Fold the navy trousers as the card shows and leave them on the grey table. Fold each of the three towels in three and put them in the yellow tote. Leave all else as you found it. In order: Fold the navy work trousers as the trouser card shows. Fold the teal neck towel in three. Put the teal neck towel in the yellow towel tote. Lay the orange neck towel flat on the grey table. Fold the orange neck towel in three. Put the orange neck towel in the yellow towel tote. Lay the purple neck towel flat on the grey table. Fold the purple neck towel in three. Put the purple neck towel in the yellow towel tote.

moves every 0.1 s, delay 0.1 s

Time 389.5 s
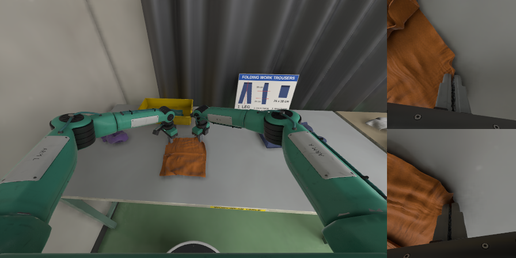C542 R516656394500600500569500572002e578572331 L467657391500600500431500572003e408572325 E500542

R501493496500496501500 L500492496500503500500
R500491495500496501500 L500491496500504500500
R501490495500495500500 L500490495500506499500
R501489493500493500500 L500489494500507499500
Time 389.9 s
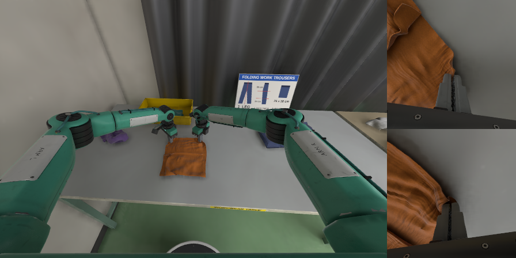C542 R516653393499600500564501576002e580570331 L467654390500600500435500576003e406570325 E500542

R501487491500491500500 L500487493500509500500
R500486490500488500500 L500486491500512500500
R501484488500487500500 L500484488500514500500
R501483485499487500500 L500484487500514500500
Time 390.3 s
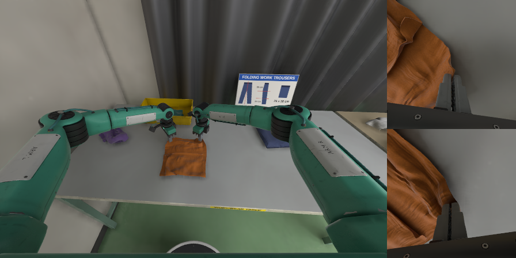C542 R516647389500600500550500587002e584566331 L467648386501600500450501587003e402567324 E500542

R501482483499487500500 L500483485500514500500e492489497
R501481483500488500500 L499483484500515500500
R501482481500488501500 L500483483500515500500
R501483480500487501500 L500483482500514500500
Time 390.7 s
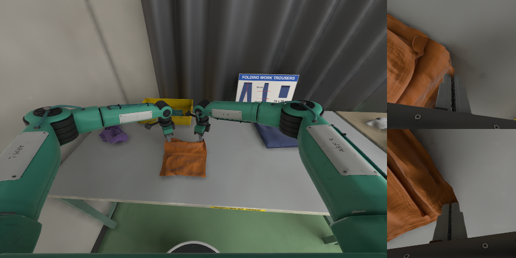C542 R516641383500600500535500594002e590561330 L467642381501600500468500595003e397562322 E500542

R501484480500487500500 L500485482500514500500
R501486480500487500500 L500487482500514500500
R501489480499487500500 L500489482500514500500
R501491480499487500500 L500492482500514500500
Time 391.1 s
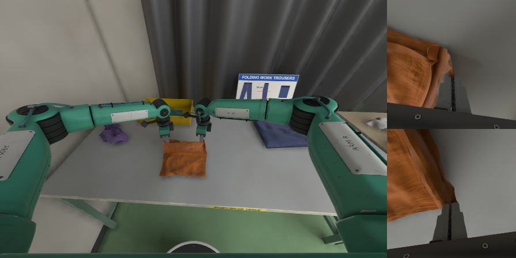C542 R516634374499600500516500599002e595557328 L467636374501600500488500599003e393559319 E500542

R501495481500487500500 L500496482500514500500
R500498482500487500500 L500499482500514500500e496497498
R500502481500487500500 L500501483500514501500
R501504481500486500500 L500503482500513501500
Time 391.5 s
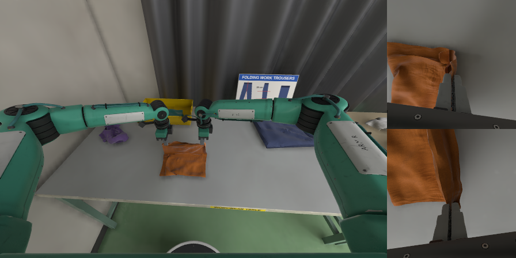C542 R516633367499600499497501600002e598556328 L467635366501600500509500600003e390559318 E500542

R501506481500486500500 L501505481499513500500
R501507480500486500500 L500507481499514500500
R501509480500487500500 L500508482500514500500
R500510481500487500500 L500509483500513500500
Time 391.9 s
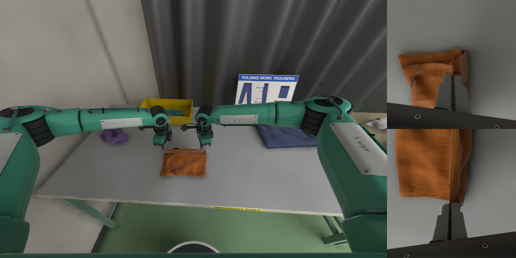C542 R516637359500600500476500597002e600558327 L467638359500600499530501596003e387560316 E500542

R500510483499486500500 L500510484500513500500
R501510484500486500500 L501510484500514500500
R501511486500488500500 L501510486500513500500
R500511487500489500500 L500509488500511500500e498502499
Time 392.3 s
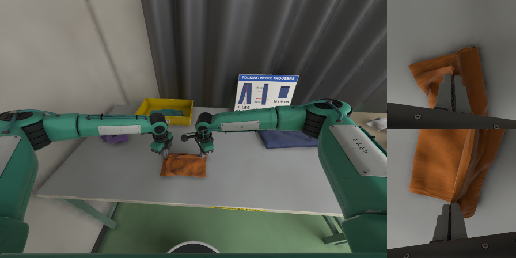C542 R516642351500600499455500589002e601560326 L467643352500600499550500586003e386563315 E500542

R500511488500490500500e500506500 L500510489500509500500
R500511488500491501500e500504500 L500511490500508500500
R500511490500492501500 L501510491500507500500
R501512491500493500500 L500511492500506500500
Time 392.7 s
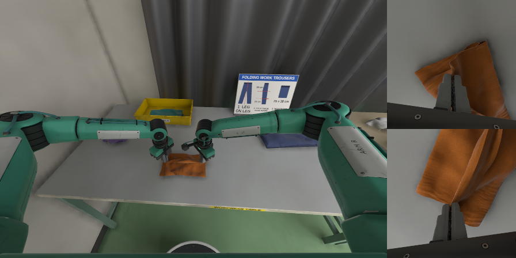C542 R516646347499600499445500583002e602561326 L467647348500600499560500580003e385563315 E500542

R500511492500493500500 L500510493500506500500
R500510493500494500500 L500510494500506500500
R501508495500495500500 L501508495501505500500
R501507496500496500500 L501507496501504500500
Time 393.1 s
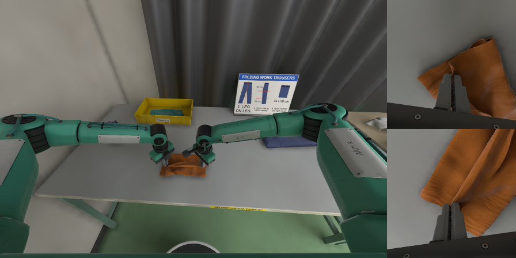C542 R516651344499600499437500578002e601564326 L467651346500600499567500575003e385565314 E500542

R501506497500497500500 L500506497500503500500
R500505497500497500500 L500504498500502500500
R500503498 L501503498500502500500
R500502498500499500500 L501502498
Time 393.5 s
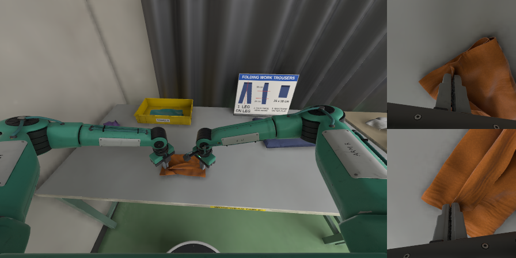C542 R516653343499600499433500575002e601565326 L467654345500600500570500572003e385567315 E500542

R501501499500499500500
R501501499
hold
hold
